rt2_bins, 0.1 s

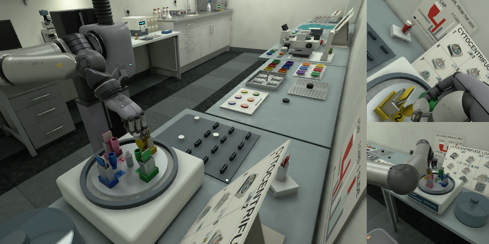R 477 -281 181, 1 3 -100, 100 1 1, 9, tips 12 24 105, 13 56 105, 5 37 55, -8 35 49. Base. Camera 855 -568 489, -52 67 -52, 81 59 -5

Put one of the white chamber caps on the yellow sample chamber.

0 128 128 128 128 128 128 255 128 128 128 128 128 128 128 128 128 128 128 128 128 128 128
